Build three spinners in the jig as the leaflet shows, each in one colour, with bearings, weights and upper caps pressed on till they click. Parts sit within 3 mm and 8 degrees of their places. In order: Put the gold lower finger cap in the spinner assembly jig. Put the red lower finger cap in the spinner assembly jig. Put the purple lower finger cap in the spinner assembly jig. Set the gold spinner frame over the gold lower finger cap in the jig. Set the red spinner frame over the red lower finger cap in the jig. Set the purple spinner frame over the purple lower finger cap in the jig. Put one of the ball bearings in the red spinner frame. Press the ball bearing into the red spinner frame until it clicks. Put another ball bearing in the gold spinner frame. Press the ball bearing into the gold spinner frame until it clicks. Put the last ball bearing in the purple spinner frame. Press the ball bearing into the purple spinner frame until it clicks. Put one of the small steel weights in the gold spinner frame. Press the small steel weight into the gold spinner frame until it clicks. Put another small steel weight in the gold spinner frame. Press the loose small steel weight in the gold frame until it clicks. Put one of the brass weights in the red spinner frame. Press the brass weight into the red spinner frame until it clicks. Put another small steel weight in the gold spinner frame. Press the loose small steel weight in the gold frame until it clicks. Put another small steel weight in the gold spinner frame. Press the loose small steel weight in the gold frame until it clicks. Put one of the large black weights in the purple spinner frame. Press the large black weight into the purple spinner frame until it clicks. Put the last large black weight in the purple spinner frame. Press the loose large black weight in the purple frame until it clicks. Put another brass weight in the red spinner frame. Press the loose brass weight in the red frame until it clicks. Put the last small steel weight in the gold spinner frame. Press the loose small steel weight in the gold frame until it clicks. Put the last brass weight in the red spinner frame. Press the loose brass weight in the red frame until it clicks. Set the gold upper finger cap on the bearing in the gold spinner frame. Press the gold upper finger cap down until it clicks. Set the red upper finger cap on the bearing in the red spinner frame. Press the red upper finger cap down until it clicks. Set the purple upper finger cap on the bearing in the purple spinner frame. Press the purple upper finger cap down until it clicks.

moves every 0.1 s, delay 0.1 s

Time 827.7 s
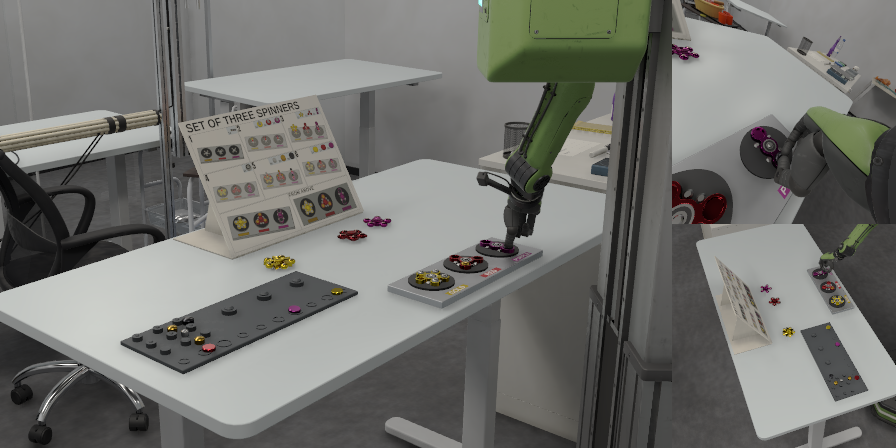C518 R590658689488599504533500594000t517536607i519553608m507543574r490540566e601548627

R498507501500499500500t500503500
R497509501t501504500i500499500
R497511501499499501500
R497511502t501503501
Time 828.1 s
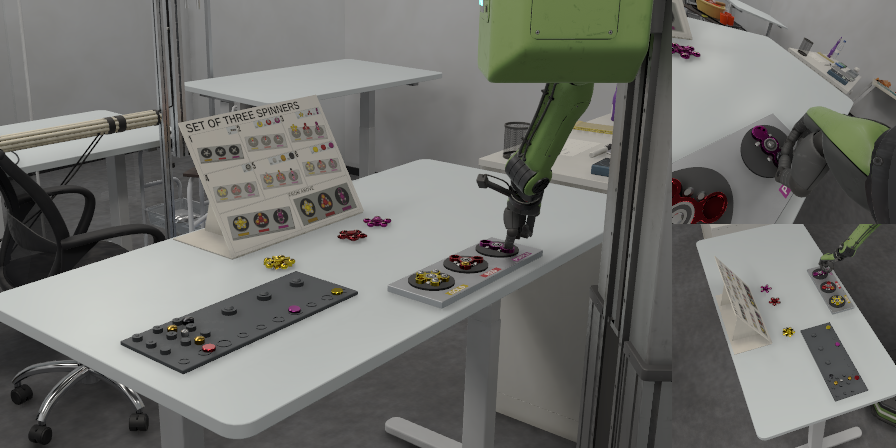C518 R590659689488599505532499595000t517538606i519552607m507544574r490540566e599550626

R497510502
hold
Rt501498501i500501501
Rt501504498i500496498m500500498r500500499
R498506501t502510496i502491495m500500497r500500497
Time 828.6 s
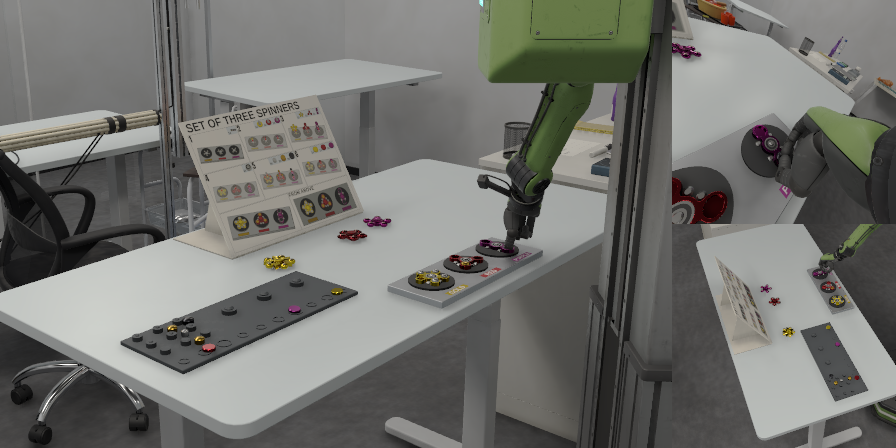C518 R590659689487599504531500595000t517537605i520552607m507544574r490540566e599551626

R499502500500501500500t502513495i502489494
R500498500t502508497i501494497r500500499
R501494499t501502500i499502500m500500502r500500501
R501491499t501498502i499508502r500500503
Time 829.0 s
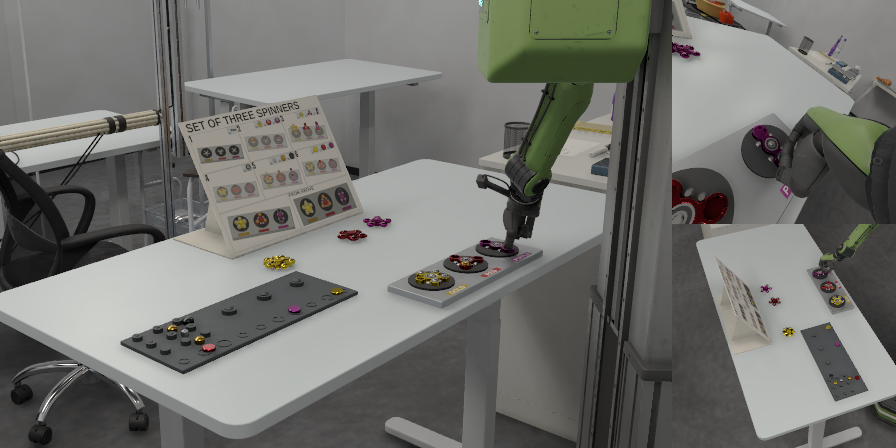C518 R589659689487599504532500595000t517539604i520549606m507544572r490540563e600550626

R499487498t500496502i498508502
R489484494499497500500t500489503i498514502
R478483488498493500500t500489502
R464487481497490500500
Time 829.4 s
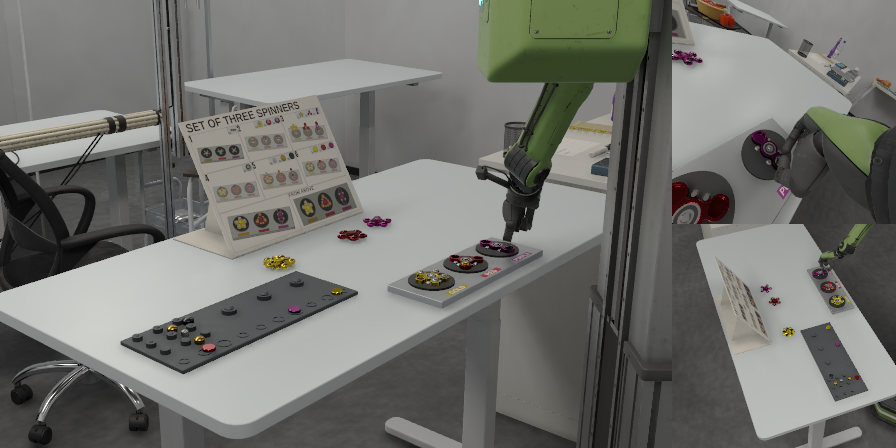C518 R588654688487599504531501595001t517535606i518559608m507544574r490540566e602543630

R453492475497488500500t500497499
R449495472497487500500
R449496471498487500500
R449498472498487501500
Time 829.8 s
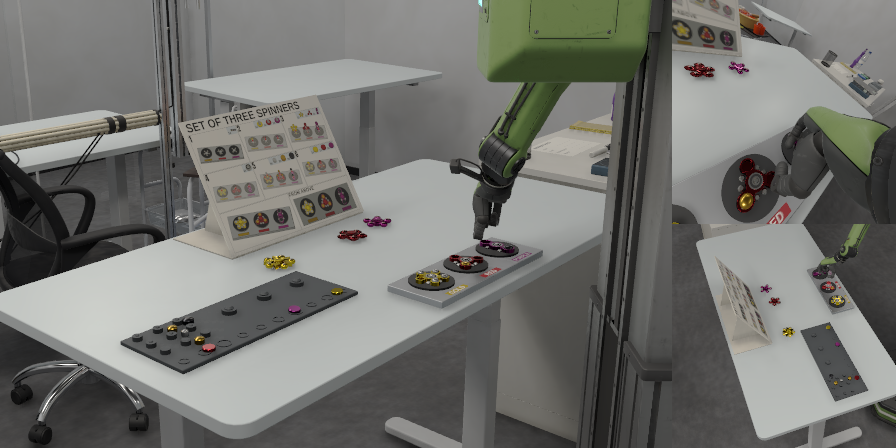C518 R569649678488599497514505599012t517527607i517566608m507544574r490540566e600536635

R449499472498487502500
R449499472498487502500
R449499473499487502500
R448499473499487503500
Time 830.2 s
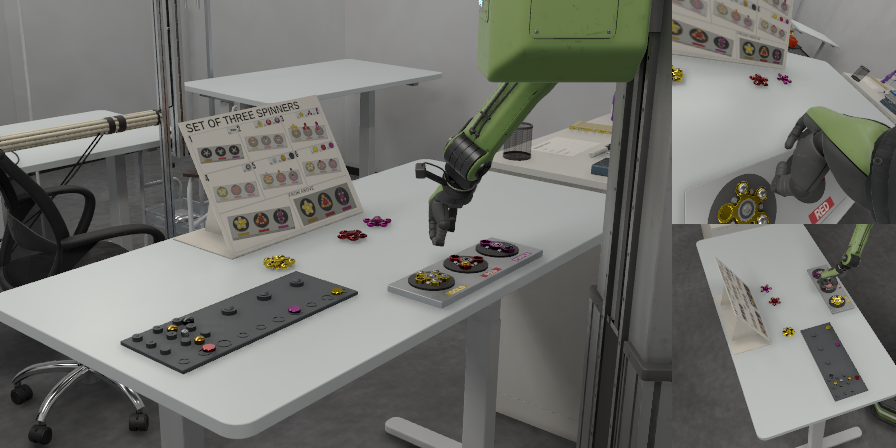C518 R546649666487599492494507600012t517527606i517566608m507544574r490540566e597540634

R448499472500487503500
R448500472500488503500
R449501473500489504500
R448501472500489504500
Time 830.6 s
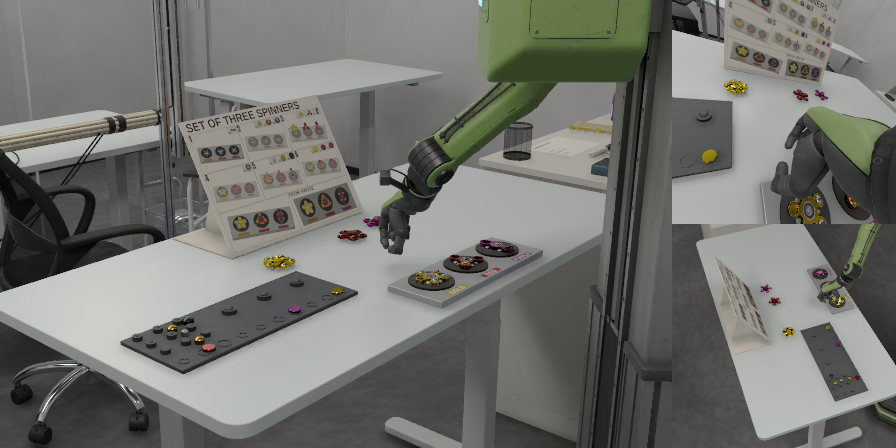C518 R524648654485598490475506597012t517527606i517566608m507544574r490540566e593551629

R448501472500490503500
R449501472500491503500
R449502472500491502500
R449503473500492502500
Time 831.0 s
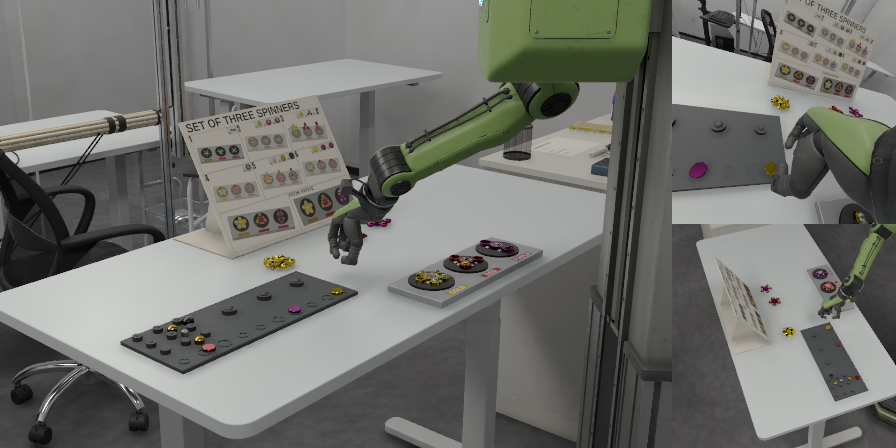C518 R501649642482597487461505592012t517527606i517566608m507544574r490540566e584565620

R449503473500492501500
R449503472500491501500
R448504472500491501500
R448505472500490501500
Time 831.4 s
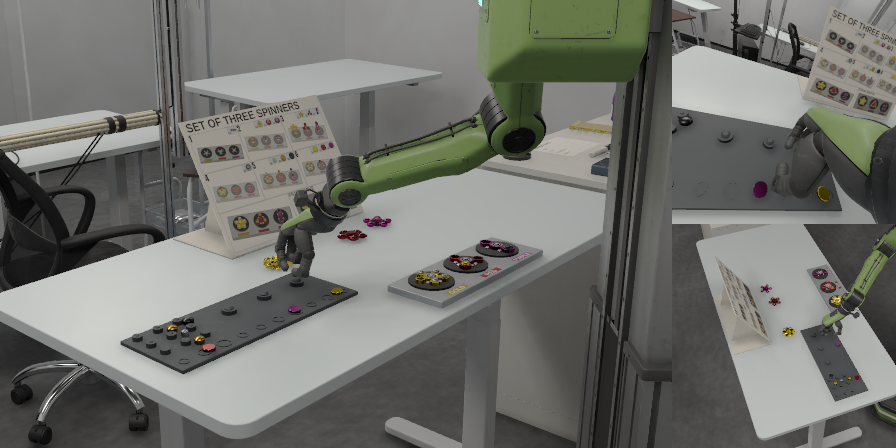C518 R478650630482597485449504586012t517527606i517566608m507544574r490540566e569577608

R449506472500490502500
R449507473500489502500
R451509474501488502500
R458511477501489502500
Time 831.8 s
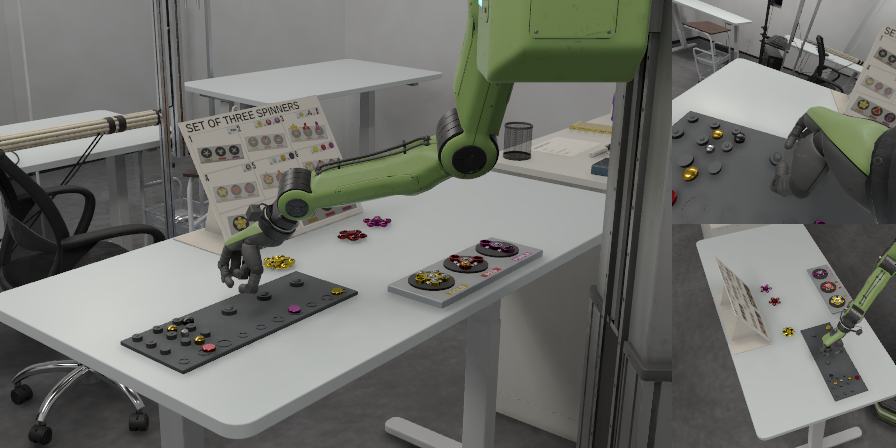C518 R455653618482597482436503577012t517527606i517566608m507544574r490540566e549582597

R467513482501492502500
R480511489501495501500
R492508495
R498504499500499500500
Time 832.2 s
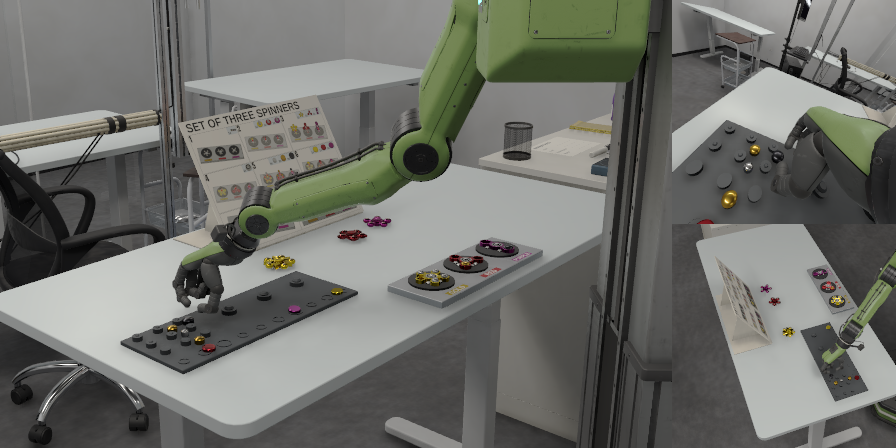C518 R440658610483597481426500568012t517527606i517566608m507544574r490540566e532580590

R500501500
hold
hold
hold
R498500502
